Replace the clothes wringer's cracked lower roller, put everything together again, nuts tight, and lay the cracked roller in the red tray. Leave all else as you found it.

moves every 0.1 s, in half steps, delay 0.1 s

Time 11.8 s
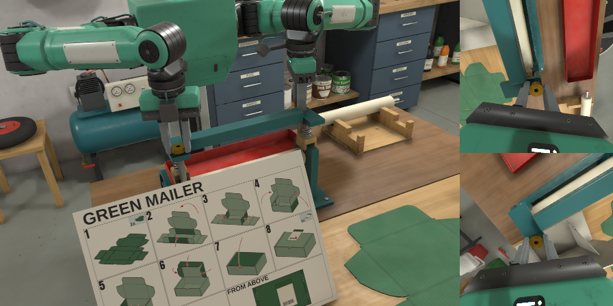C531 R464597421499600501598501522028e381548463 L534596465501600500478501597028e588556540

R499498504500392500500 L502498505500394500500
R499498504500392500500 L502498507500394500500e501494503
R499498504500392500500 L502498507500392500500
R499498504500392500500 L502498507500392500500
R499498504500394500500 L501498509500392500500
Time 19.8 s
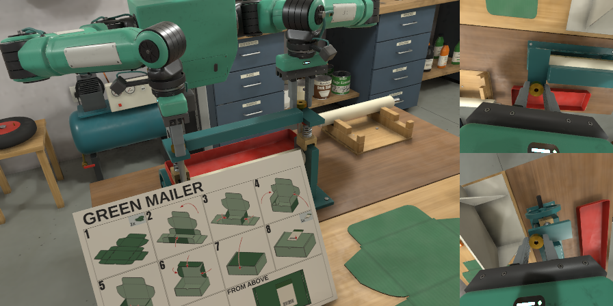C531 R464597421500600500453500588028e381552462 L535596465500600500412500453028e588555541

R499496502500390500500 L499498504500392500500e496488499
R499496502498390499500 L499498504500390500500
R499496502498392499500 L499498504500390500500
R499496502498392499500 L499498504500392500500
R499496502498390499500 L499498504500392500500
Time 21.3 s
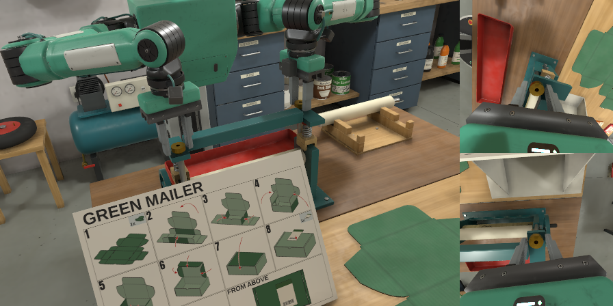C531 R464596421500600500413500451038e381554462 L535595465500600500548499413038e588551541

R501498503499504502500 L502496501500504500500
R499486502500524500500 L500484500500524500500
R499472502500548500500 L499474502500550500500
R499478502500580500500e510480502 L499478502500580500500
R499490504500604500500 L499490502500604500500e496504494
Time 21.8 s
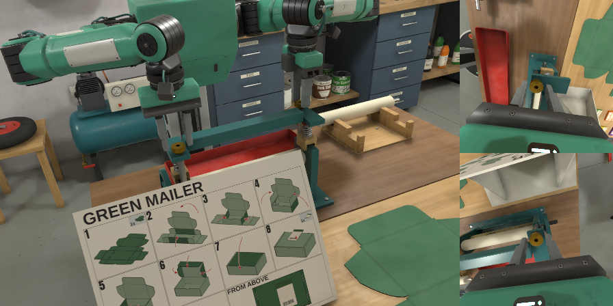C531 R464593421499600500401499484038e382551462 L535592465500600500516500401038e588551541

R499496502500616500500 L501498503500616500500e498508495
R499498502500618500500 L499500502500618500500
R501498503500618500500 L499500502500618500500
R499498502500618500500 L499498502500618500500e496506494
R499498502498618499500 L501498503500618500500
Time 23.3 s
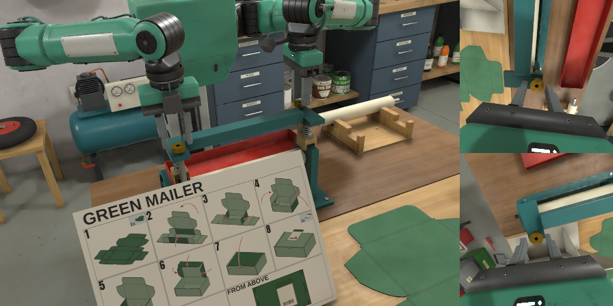C531 R464593421500600500600500507038e382545463 L535592465501600500493500600038e587557539

R499498502500620500500 L499498502500618500500
R501496503500620500500e507486503 L501498503500620500500
R501498503500618500500 L499498502499620502500
R499498502500618500500 L499498502499618502500
R499500504500614500500 L499502502500614500500e500506500
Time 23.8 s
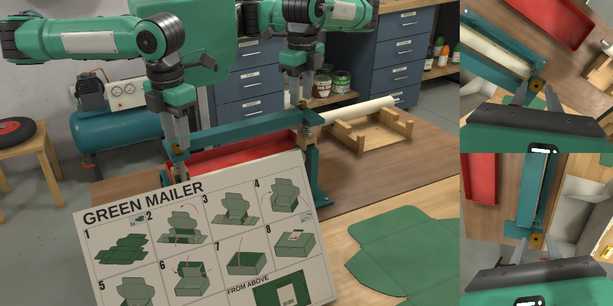C531 R464593421499600500553501415038e382542464 L535592465500600500585500553038e587559539

R499512502500594500500 L499512502498594499500
R499524502500568500500 L499522504498568499500
R499520502500536500500 L501518503500536500500
R499506502500512500500 L499506502
hold
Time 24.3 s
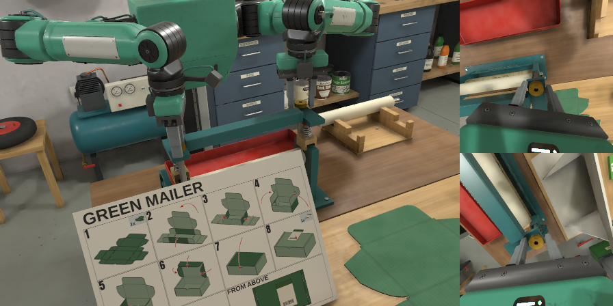C531 R464597420499600500503500400038e382542464 L535596465501600500600499503038e588561539

L499498504
R499498502500500500462 L501498503500500500462
R501498503
hold
hold
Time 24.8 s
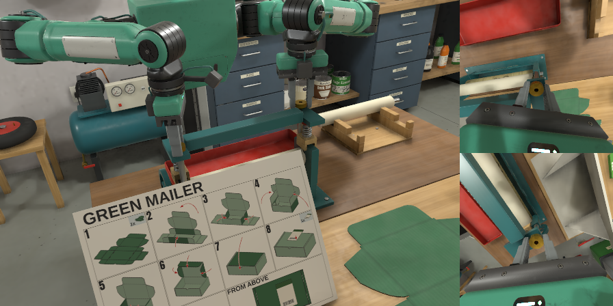C531 R464596421499600501503501400028e382542464 L535596465500600500600500503029e588561539

R499498502498492499500 L499498502500492500500
R499498502498456499500 L499498502500456500500
R499498502500416500500 L499498502500416500500e497498497
R501498503500394500500 L499498502500396500500
R501498503500390500500 L499498502500392500500e498492499
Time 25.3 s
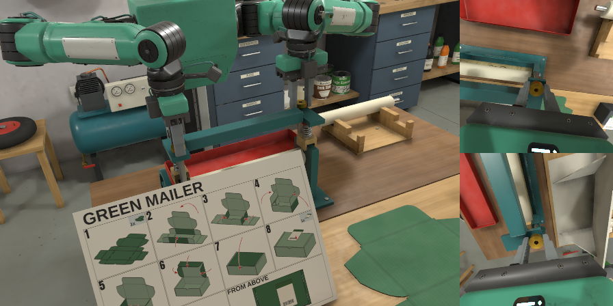C531 R464596421499600500552501414028e382544464 L535596465500600500586500551029e588561539

R501498503500392500500e505508498 L501498503500390500500
R501498503500392500500 L501498503500390500500
R501498503500390500500 L501498503500390500500
R499498502500390500500 L501498503500390500500
R499498502500390500500 L501498503501390498500
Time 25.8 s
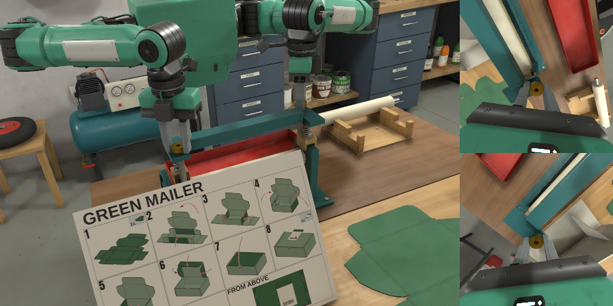C531 R464596421500600501600501497028e382546463 L535595465500600500503500600029e588559540

R499498502500392500500 L501498503501392498500e498494499
R499498502498392499500 L501498503500392500500
R499498502498390499500 L501498503500390500500
R499498502500390500500e507502498 L501498503500390500500
R499498504499390502500 L501498503500390500500
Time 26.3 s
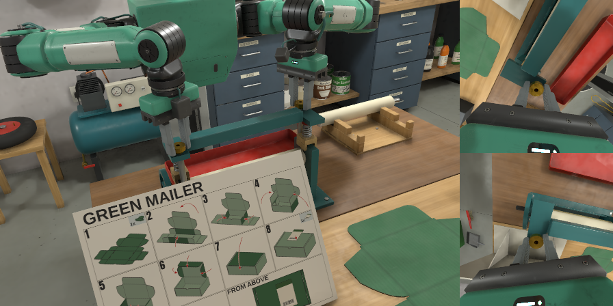C531 R464596421500600500557500582028e381548463 L535595465500600500418500557029e588558540

R499498502499392502500 L501498503500390500500e498492499
R499498502500392500500 L501498503500390500500
R497498501500390500500 L501498503500392500500
R497498501499390502500 L501498503500392500500e497496497
R497498501498390499500 L499498502500390500500
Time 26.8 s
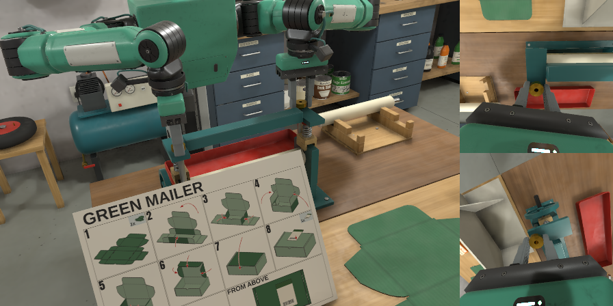C531 R464596421500600501462499592028e382550462 L535595465500600499407500462029e588557540

R497498501500392500500 L499498502500390500500
R497498501499392502500 L499498502500392500500e498494499
R498498499498390499500 L501498503500390500500
R500498500498390499500 L501498503500390500500
R500498500498392499500 L499498502500390500500e495490496
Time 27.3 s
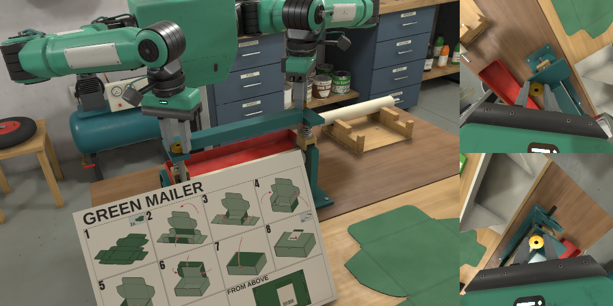C531 R464596421500600501402500518028e382553462 L535595465500600500482500402028e588555540

R500498500498392499500 L499498502500392500500
R500496500498398499500 L499498502500398500500
R500498500500434500500 L499498502500434500500
hold
R500498500498496499500
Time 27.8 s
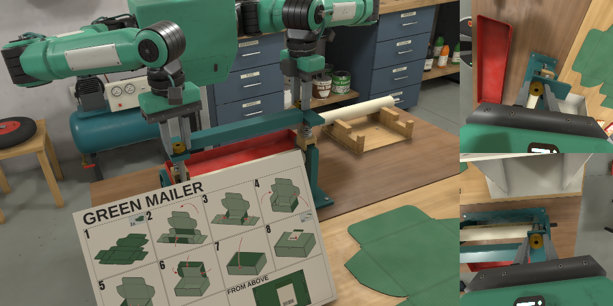C531 R464596421499600501413500452028e382554462 L535595465500600499548499412028e588554541

hold
hold
R500498500500502500510 L499498502500500500510
hold
hold
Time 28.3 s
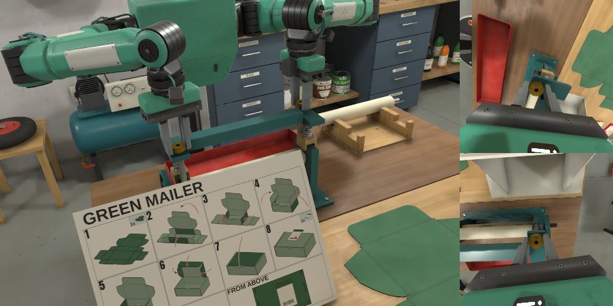C531 R464596421499600501413500452038e382554462 L535595465500600500548499412038e588554541

R501496503498500499500
R500494504498504499500 L499496504500504500500
R499484504500524500500e506484502 L500484504500524500500
R499474504500548500500e507482503 L501474503500548500500e497492497
R499478502500580500500e508488501 L499478502500580500500e495492496
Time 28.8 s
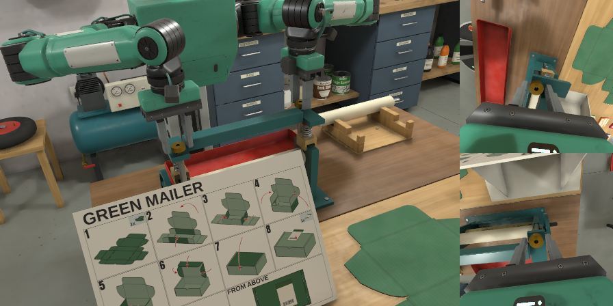C531 R464593421500600500405500467038e382551462 L535593465500600500532500405038e588553541

R499492504500604500500e506494500 L499490502500604500500e496502494
R499500502500616500500 L499500502500616500500e498510495
R499498502500618500500 L499500502500618500500
R501496503500618500500 L499498502500618500500
R499498502500618500500 L499498502500618500500e499510497
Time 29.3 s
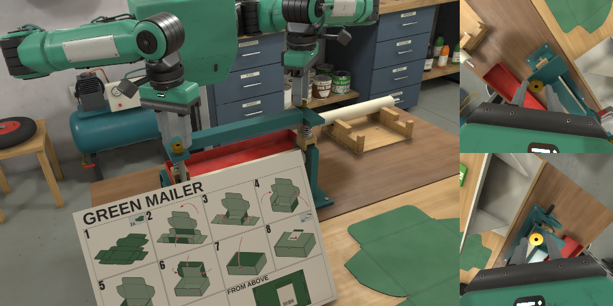C531 R464593421499600501423499563038e382549462 L535592465500600500436500423038e588554540

R499498502500618500500 L501498503500618500500
R499498502500620500500 L501498503500618500500
R501498503498620499500 L499498502500618500500e496506494
R499498502498618499500 L499500502500620500500
R499498504500618500500e504492501 L499498502500620500500
